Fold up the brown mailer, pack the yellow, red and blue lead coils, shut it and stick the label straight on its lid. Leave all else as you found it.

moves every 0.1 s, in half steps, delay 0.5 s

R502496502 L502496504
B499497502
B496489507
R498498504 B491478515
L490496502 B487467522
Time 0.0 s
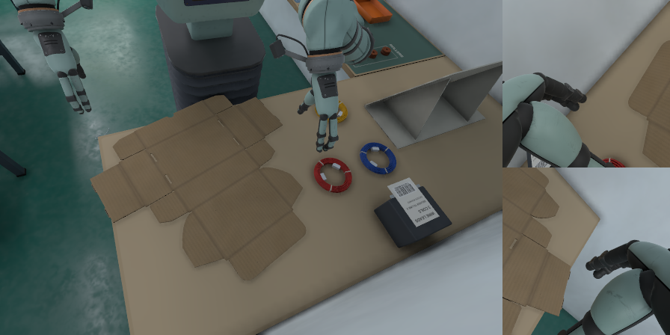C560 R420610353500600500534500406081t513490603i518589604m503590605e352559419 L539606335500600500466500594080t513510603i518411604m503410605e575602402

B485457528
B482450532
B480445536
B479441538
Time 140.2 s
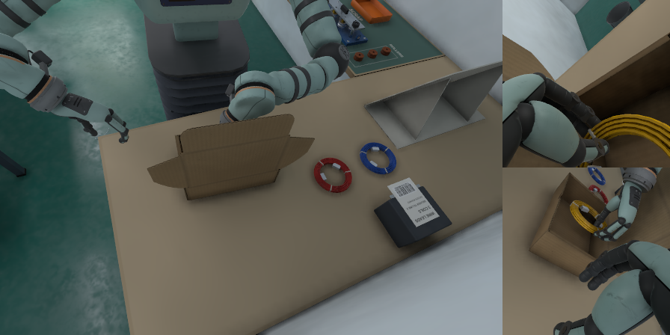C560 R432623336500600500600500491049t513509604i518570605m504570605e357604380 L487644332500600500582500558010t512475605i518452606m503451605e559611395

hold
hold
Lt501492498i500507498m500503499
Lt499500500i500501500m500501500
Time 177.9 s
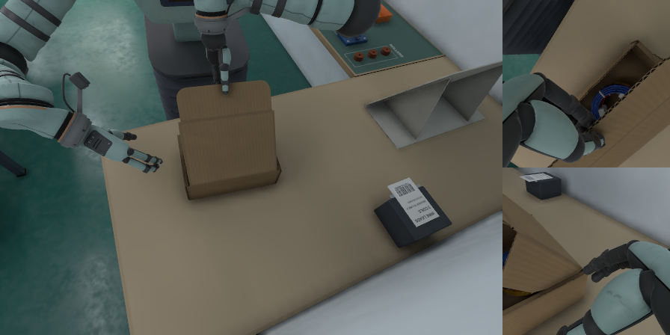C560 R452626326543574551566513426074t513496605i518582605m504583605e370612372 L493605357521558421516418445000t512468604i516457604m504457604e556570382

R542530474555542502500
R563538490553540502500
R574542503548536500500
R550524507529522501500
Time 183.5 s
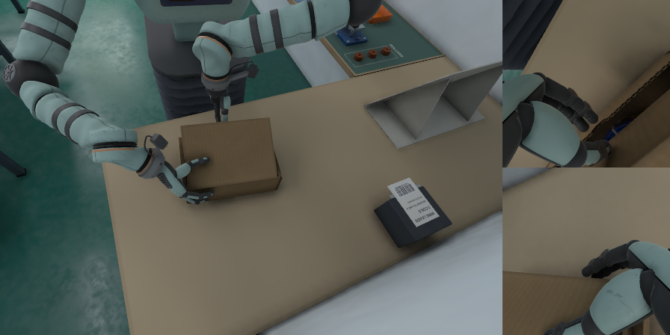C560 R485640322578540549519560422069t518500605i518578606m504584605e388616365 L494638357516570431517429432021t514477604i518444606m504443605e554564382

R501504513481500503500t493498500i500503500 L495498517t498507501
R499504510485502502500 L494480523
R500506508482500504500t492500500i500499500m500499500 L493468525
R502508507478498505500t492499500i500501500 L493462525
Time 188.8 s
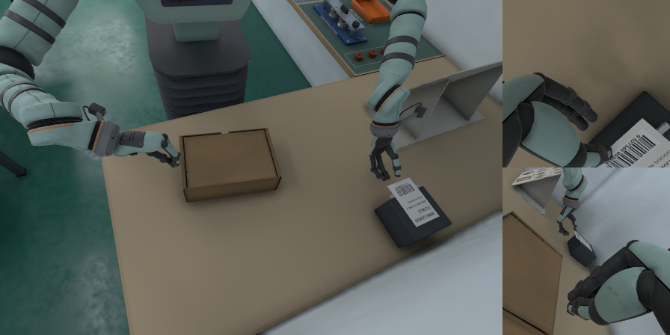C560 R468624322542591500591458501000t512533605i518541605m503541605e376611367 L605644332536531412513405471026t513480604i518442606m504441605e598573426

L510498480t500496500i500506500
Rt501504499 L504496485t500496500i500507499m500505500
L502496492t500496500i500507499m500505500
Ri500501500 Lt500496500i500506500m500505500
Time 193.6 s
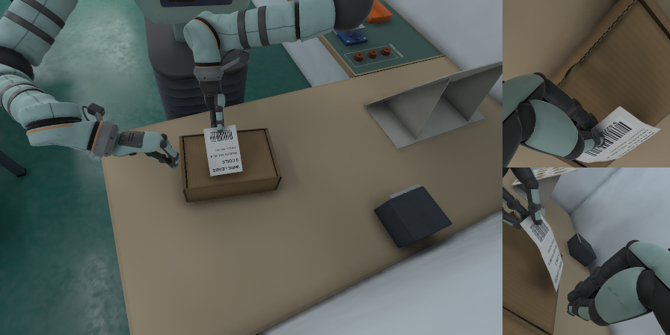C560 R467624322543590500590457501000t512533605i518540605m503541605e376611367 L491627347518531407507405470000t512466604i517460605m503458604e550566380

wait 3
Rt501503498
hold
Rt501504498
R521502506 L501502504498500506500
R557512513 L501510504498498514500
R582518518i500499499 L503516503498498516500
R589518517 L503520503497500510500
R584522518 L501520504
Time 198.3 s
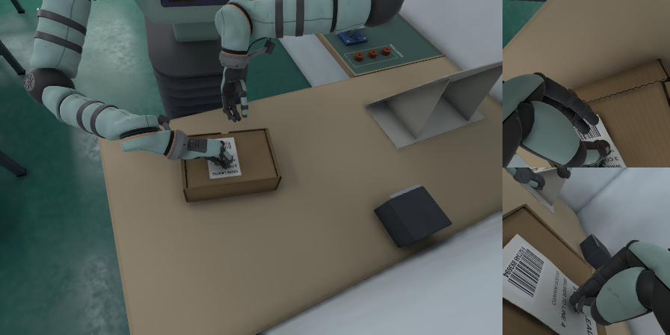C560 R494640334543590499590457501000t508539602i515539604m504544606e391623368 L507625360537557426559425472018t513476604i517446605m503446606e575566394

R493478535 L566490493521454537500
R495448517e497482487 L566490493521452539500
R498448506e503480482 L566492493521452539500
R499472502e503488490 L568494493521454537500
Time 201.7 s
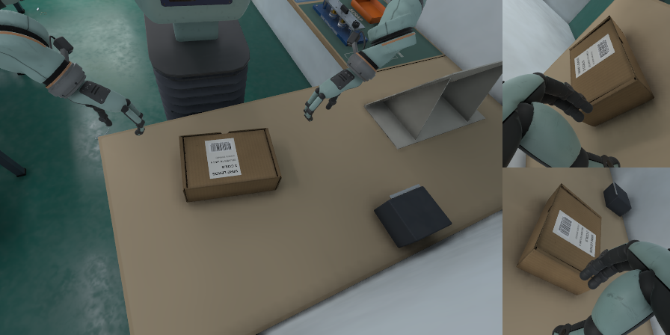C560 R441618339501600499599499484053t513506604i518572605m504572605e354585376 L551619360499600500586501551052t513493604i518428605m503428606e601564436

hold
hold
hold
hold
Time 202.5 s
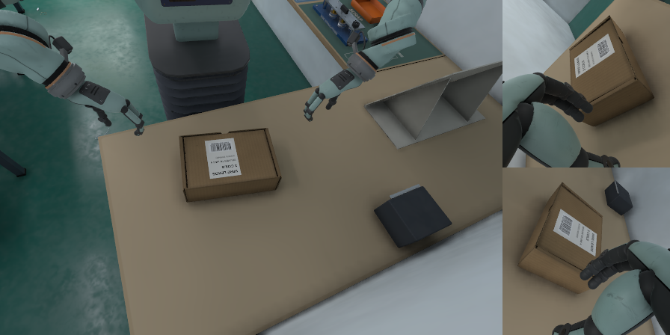C560 R441618339500600500599500484053t513506604i518572605m504572605e355585375 L551619360499600500586501551052t513493604i518428605m503428606e601564436

hold
hold
hold
hold
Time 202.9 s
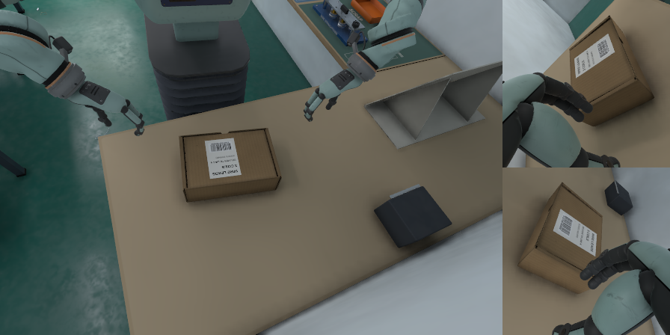C560 R441618339500600500599500484053t513506604i518572605m504572605e355585375 L551619360499600500586501551052t513493604i518428605m503428606e601564436

done
